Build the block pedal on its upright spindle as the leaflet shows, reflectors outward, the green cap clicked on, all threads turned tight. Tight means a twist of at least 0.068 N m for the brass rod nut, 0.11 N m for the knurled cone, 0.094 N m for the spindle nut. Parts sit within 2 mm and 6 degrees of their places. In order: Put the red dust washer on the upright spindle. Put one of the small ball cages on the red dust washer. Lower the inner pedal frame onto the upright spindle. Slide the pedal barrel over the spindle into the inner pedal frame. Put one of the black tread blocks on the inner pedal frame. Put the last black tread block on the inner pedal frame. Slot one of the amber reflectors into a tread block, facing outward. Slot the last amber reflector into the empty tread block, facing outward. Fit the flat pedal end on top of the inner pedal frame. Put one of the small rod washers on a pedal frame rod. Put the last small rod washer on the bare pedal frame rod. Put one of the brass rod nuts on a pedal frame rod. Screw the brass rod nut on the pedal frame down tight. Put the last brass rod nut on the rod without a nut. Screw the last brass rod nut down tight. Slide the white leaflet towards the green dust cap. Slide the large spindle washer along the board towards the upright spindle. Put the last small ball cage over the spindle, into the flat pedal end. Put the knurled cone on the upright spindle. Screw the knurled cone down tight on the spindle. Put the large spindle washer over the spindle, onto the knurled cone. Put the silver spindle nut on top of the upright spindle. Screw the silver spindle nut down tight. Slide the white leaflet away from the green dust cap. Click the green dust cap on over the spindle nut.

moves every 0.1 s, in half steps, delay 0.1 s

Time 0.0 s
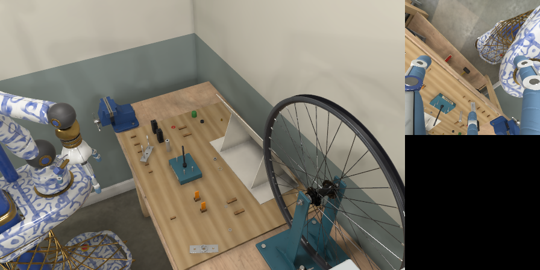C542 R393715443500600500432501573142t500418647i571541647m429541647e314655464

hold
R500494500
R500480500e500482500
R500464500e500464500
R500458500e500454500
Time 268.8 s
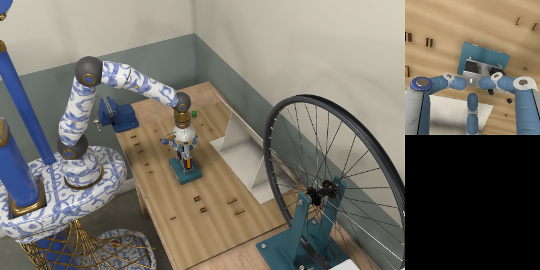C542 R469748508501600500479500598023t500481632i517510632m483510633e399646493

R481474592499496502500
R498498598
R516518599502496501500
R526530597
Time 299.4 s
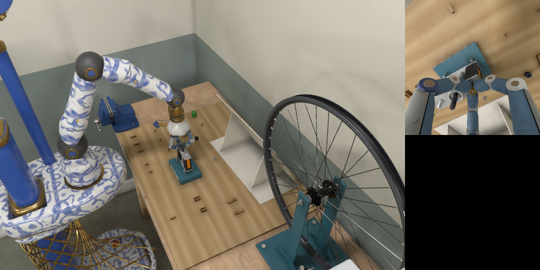C542 R464756520500600500565500576006t500489632i510505632m490506632e400647499

R500500500500562500500
hold
R501500498t500503498i494498497m504496497
Rt500504497i494498496
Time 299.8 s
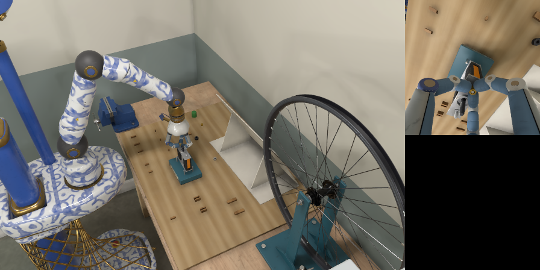C542 R464756520500600500592500538006t500489632i510505632m491507632e400647501

Rt500503498i495498497m503496497
R500500500500498500500t500501499i498499499m501499499
R500500500500488500500t500499500i501500500m499500500
R500500500500452500500i501501500m499501500
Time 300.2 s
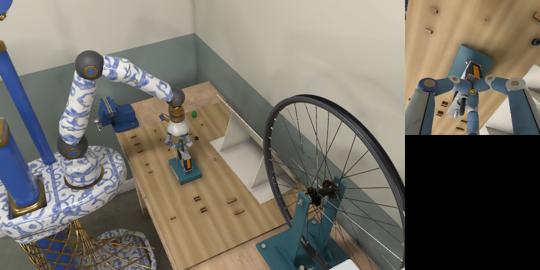C542 R464756520500600500592500540007t500489632i510505632m490507632e400647501

R501500498500416500500t500498500i502501500m498502500
R500500500500398500500t500498500i502501500
R500500500500394500500
R500500500500394500500t500499500
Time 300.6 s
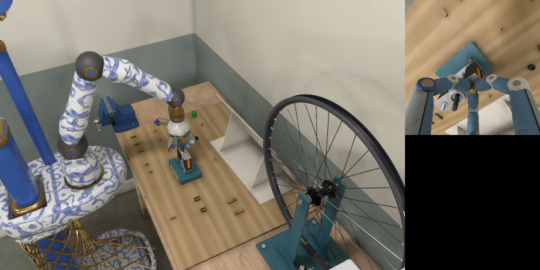C542 R464756520500600500553500585012t500486632i512506632m488508632e400647498

R500500500502402501500i501501500
R500500500500438500500i501500500
R500500500500476500500
R502502501
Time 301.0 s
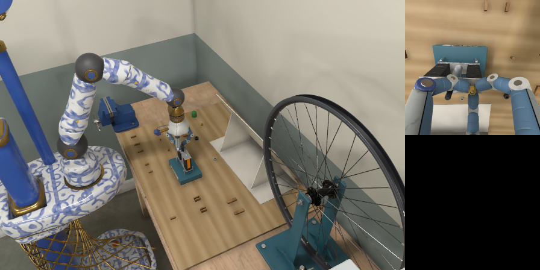C542 R463756520500600500501500600013t500486631i513507632m488509632e401647497

hold
Rt500501502i497500501m501498501
R503502499500504500500t500503502i495499501m503497501
R503502499500506500500t500503501
R502504501500508500500t500504501i495497500m502498500
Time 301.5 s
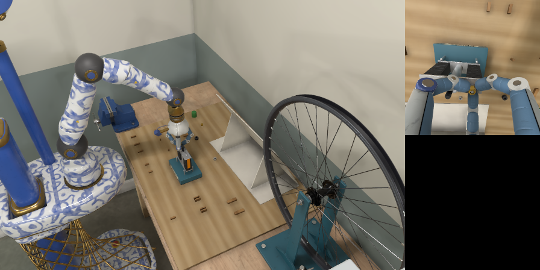C542 R463756520500600500500500600008t500489632i511506633m489507633e401647497

R502504501500514500500t500499500i498499498m502498498
R502504501500548500500t500502498i496498496m504497496
R503504499500584500500t500503496i493496494m507495494
R501502498500602500500t500505497
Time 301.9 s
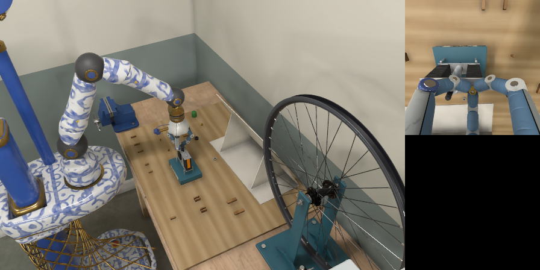C542 R464756520500600500523500597006t500489632i510505632m490506632e401647498

R501500498500604500500
R500500500500604500500i492497496
R502500501500598500500
R502500501500562500500m506495496
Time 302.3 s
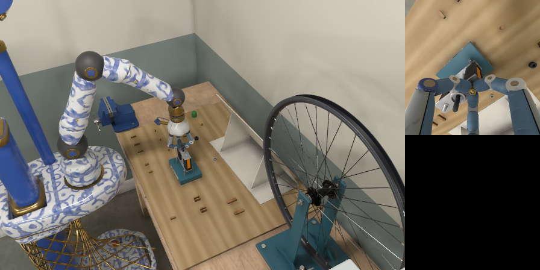C542 R464756520500600500578500562006t500489632i510505632m490506632e400647500

R501502498500524500500
R501502498
hold
R500500500
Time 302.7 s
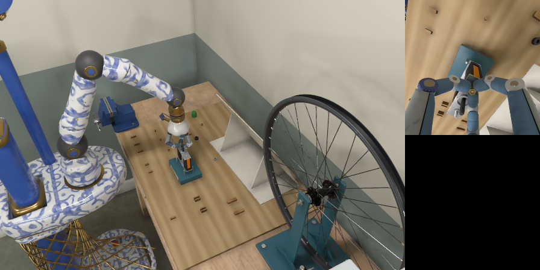C542 R464756520500600500592500538006t500489632i510504633m491506632e400647501

hold
hold
hold
hold
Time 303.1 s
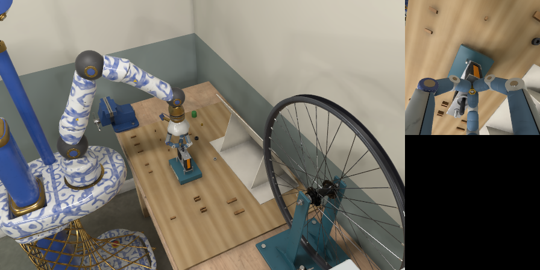C542 R464756520500600500592500538006t500489632i510504633m491506632e400647501

R499500497500498500500t500503498i495499497m503497498
R499500497500488500500t500501499i499500499m501499499
R499500497500454500500t500499500i501500500m499500500
R501500498500418500500t500498500i502500500m499501500
R500500500502398501500t500497500i502501500m498502500
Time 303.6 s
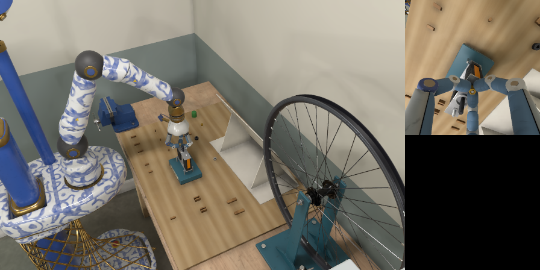C542 R464756520500600500586500551007t500488632i510505633m490506633e400647501

R500500500502394501500t500497500i502501500m498502500
R500500500500394500500i502501500m498501500
R500500500500400500500
R500500500500436500500i501500500
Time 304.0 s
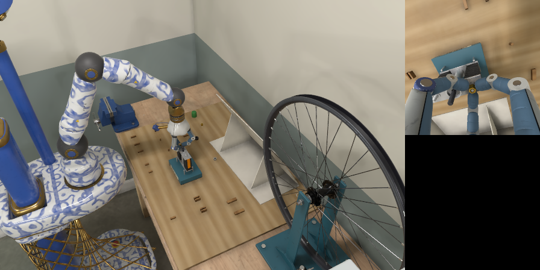C542 R464756520500600500518500598014t500485632i513506633m488508633e401647497

R500500500500476500500i501501500
Rt500500501
hold
Rt500502501i497499500m502498500
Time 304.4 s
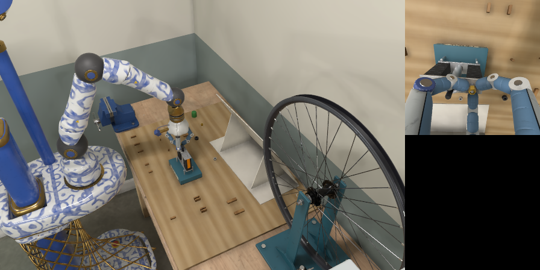C542 R463756520500600500499500600014t500485632i514507633m487508633e401647497

R503502499500504500500t500504501i495498500m504497500
R504502502500506500500t500504501
R502502501500508500500t500504501i495497500m502499500
R502502501502516501500t500499500i498499499m502499499
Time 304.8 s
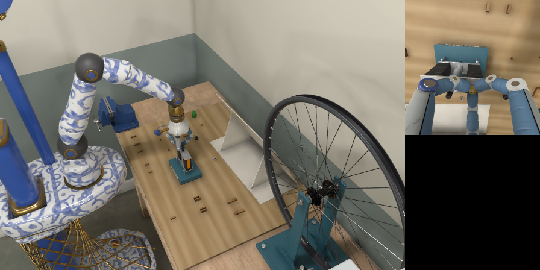C542 R464756520500600500502500600007t500489633i510506634m490506633e401647497

R502502501500548500500t500501498i496498496m504497496
R502502501500582500500t500503496i493496493m507495494
R500502500500600500500t500505497
R501500498500604500500i493497496
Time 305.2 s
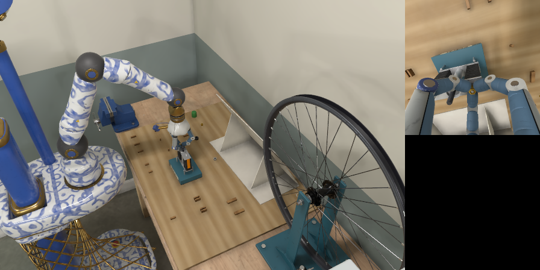C542 R464756520500600500550500587006t500489632i510505632m490506632e401647499

R500500500498604499500m506496496
R500500500498598499500
R500500500500562500500
R501500498500524500500
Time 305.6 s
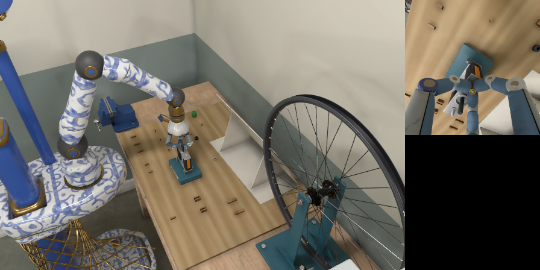C542 R464756520500600500591500542006t500489632i510505632m490506632e400647501

Rt500504497i494498496m505496497
Rt500503497m503496497
Rt500503498i495499497m503497498
R500500500500496500500t500501499i498500499m501499499
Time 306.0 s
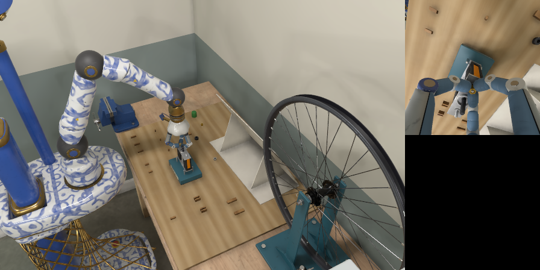C542 R464756520500600500593500538006t500489632i510505632m491506632e400647501

R500500500500488500500t500499500i501500500m499500500
R500500500502452501500i501501500m499501500
R500500500502416501500t500498500i502501500m498501500
R501500498500398500500t500497500i502501500m498502500
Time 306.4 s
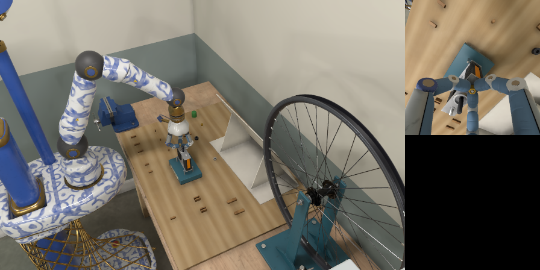C542 R464756520500600500575500566010t500487632i511506633m489507632e400647500

R500500500500394500500i502501500
R500500500502394501500i502501500m499501500
R500500500502402501500
R500500500500438500500i501500500
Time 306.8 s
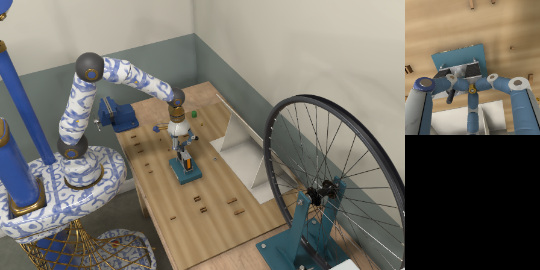C542 R464756520499600500510500600014t500485632i513507633m488508632e401647497

R500500500500476500500
Rt500500501
hold
Rt500501501i497500500m502498500
R504502502500504500500t500504501i495498500m503497500
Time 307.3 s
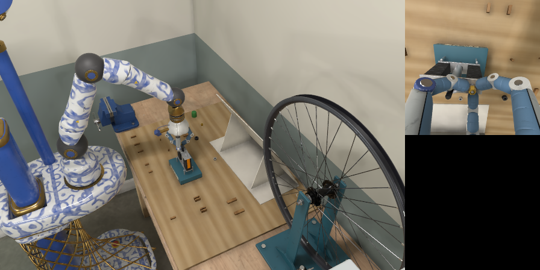C542 R463756520500600500499500600014t500486631i514507633m488508632e401647497

R504504502500506500500m504497500
R502504501500508500500t500503501i495498500m504497500
R502502501500514500500t500499500i499500499m501499499
R502502501500548500500t500501499i496498497m503497497
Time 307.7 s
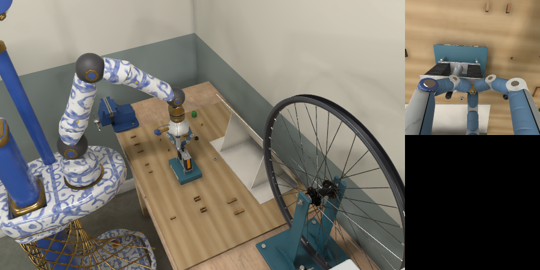C542 R464756520500600500503500600007t500489632i510506634m490506633e401647497

R501502498500584500500t500503497i493496494m506496494
R501502498501602498500t500504497
R500500500500604500500
R500500500500602500500
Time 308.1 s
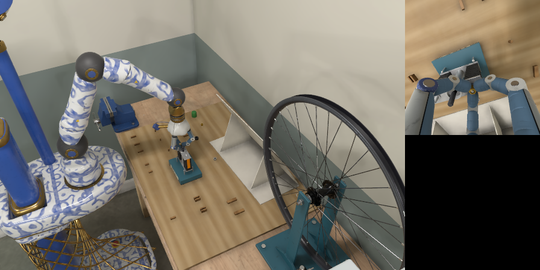C542 R464756520500600500551500586006t500489631i510505632m491506632e401647499

R500500500500596500500
R500500500500562500500m505496496
R500500500500524500500
Rt500504498i494498496m504496497
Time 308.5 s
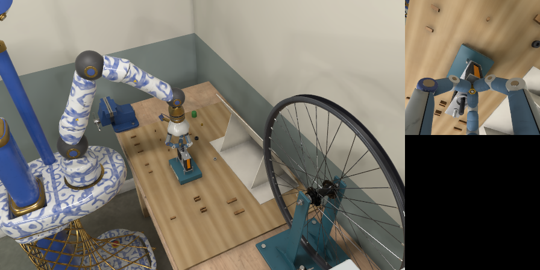C542 R464756520500600500592500538006t500488631i510505632m491506632e400647501

Rt500503499i495498497m503497498
Ri496499498
R500500500500496500500t500501499i499499499m501499499
R500500500500488500500t500499500i501500500m499500500
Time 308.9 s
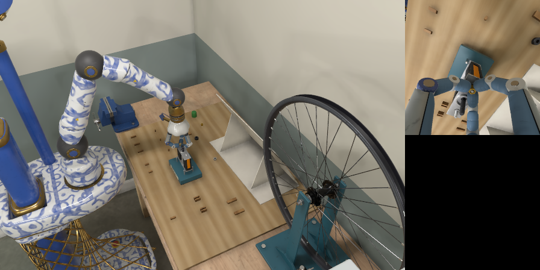C542 R464756520500600500592500538007t500489632i510505632m491506632e400647501

R500500500500454500500t500498500i501501500m499501500
R500500500500416500500t500498500i502501500m498501500
R501500498500398500500t500498500
R500500500500394500500i502501500
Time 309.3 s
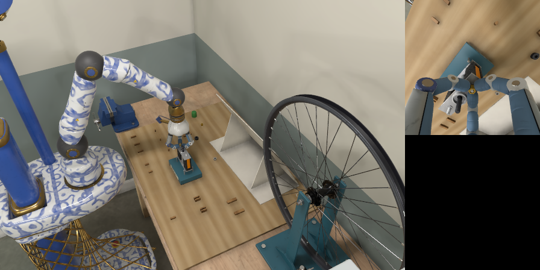C542 R464756520500600500575500566010t500486632i511506632m489507632e400647500

R500500500500394500500
R500502500500400500500
R500500500500436500500
hold
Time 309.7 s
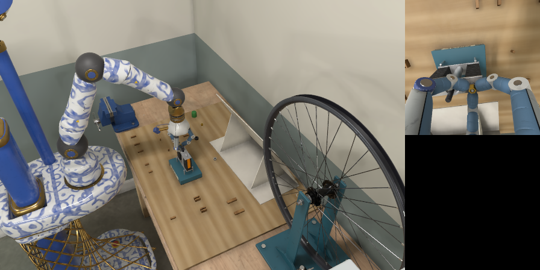C542 R464756520500600500510500600012t500486631i513506632m488507632e401647497

R503502499
Rt500500501
Rt500501502i498500501m502499501
R502502501502504501500t500503502i496498501m504497501
R502502501502506501500t500503502i495498500m504497500
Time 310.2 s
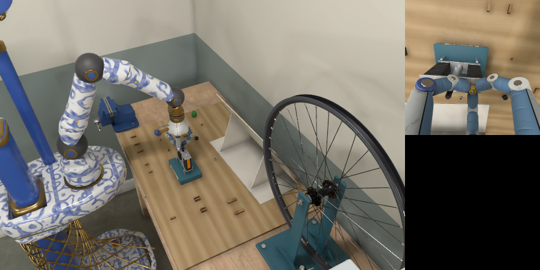C542 R464756520500600500500500600009t500488632i512506633m489507633e401647497

R500504500500508500500t500501501i495497499m500500499
R500504500500514500500i498499498m502498498
R500504500500548500500t500502498i496498496m505497496
R501502498500584500500t500504497i494497495m508495495
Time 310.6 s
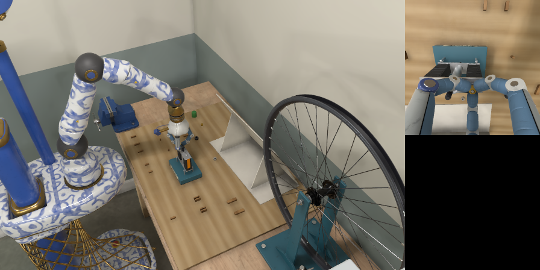C542 R464756520500600500509500600007t500489632i510505633m490506633e401647497

R500500500500602500500i493497495m508495495
R500500500500604500500
R500500500500604500500
R500500500500596500500t500505497
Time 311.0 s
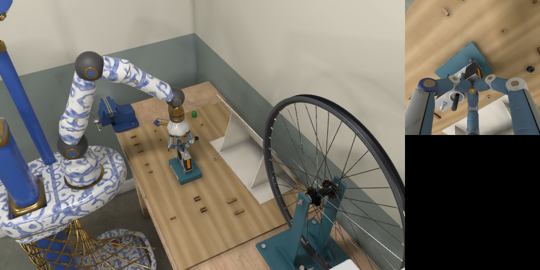C542 R464756520500600500572500569006t500489632i510505632m491506632e400647499

R500500500500562500500
hold
Rt500504497i493498496m505495496
Ri494498497m504495497
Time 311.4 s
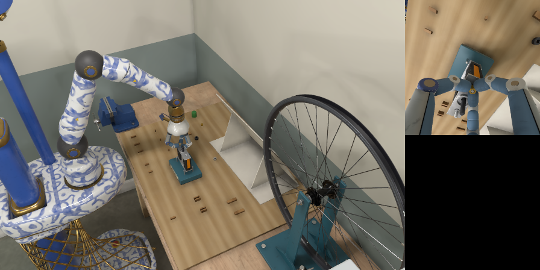C542 R464756520500600500592500538006t500489632i510505632m491506632e400647501

Rt500503498i495499498m503496498
R500502500500498500500t500501499i498499499m501499499
R500502500500488500500t500499500i501500500m500501500
R500502500500452500500i501501500m499501500
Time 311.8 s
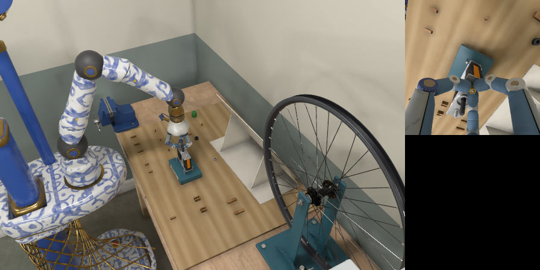C542 R464756520500600500592500540007t500489632i510505633m491506633e400647501

R501500498502416501500t500498500i502501500m498501500
R501500498501398503500t500497500i502501500m497502500
R500500500500394500500i502501500
R500502500500394500500i502501500
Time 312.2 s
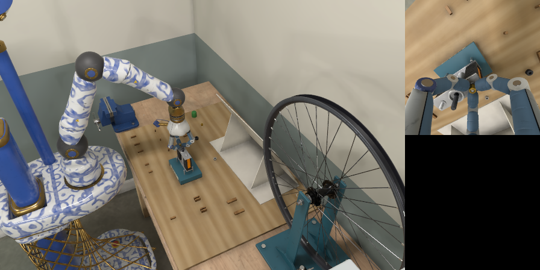C542 R464756520499600500553500585012t500486632i512506632m489507632e400647499

R500500500500402500500i502501500
R500500500500438500500
R502500501500476500500i501500500
hold
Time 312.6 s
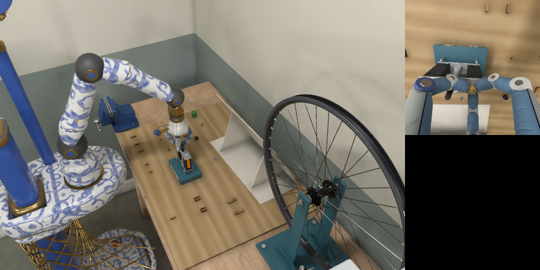C542 R463756520500600500499500600014t500485631i514507632m488508632e401647497

Ri500499500
Rt500501501i497499500m502498500
R504502500500504500500t500504501i495499500m504497500
R504502500500506500500i495499500
R502502501501508498500t500503501i496498500m499500500
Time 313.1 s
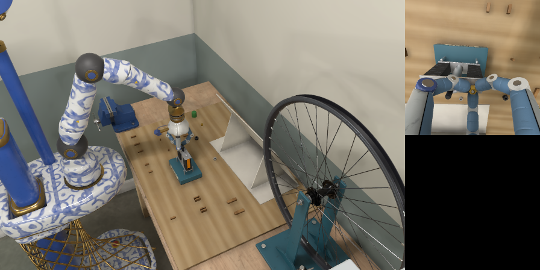C542 R464756520500600499500501600009t500488631i511506633m490507633e401647497

R502502501503514499500t500499501i499499499m501499499
R502504501500548500500t500501499i497498497m504497497
R502502501500584500500t500503497i494497495m507495495
R500502500500600500500t500504497i493497495m507495495
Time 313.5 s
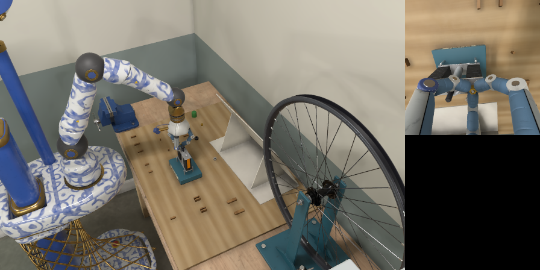C542 R464756520500600500533500594007t500489632i510505632m491506632e401647498

R500500500500604500500m506496496
R500500500500604500500
R500500500500598500500i493498496
R500500500500562500500
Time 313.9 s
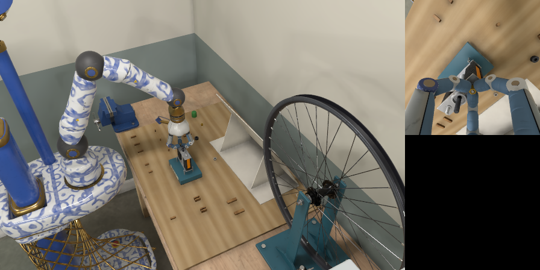C542 R464756520500600500588500547006t500489632i510505632m491506632e400647501

R500500500500524500500
R501500498500504500500t500503498i494498497m504496497
Rt500504497i494498496m505495496
Rt500503498i495498497m504496497
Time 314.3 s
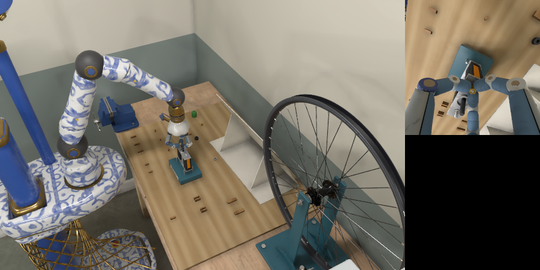C542 R464756520500600500593500538007t500489632i510505632m491506632e400647501

R500500500500496500500t500501499i498499499m501499499
R500500500500488500500t500499500i500501500m499500500
R500500500500454500500i501501500m499501500
R500500500500416500500t500498500i502501500m498502500
